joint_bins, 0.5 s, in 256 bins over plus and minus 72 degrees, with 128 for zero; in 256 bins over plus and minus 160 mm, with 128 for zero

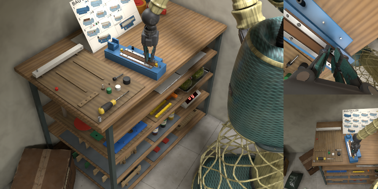R joints 157 24 -8 130 -37 -28 -63, 536 -360 85, 0 5 -100, -98 19 1, 15. Torso joints 577. Base. Camera 601 1130 1276, -1 -71 -70, -100 1 0

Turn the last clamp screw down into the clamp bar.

129 150 141 127 96 104 49 34 128 128 128 128
